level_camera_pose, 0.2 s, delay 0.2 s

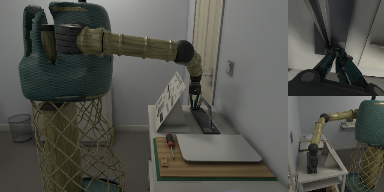R 358 539 1515, 0 100 0, -99 0 16, 9. Base. Camera 568, 0 30 95, 100 -1 0
R590635629500600500401500516009 B500500500

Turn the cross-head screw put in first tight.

R589635629500600499400500502025
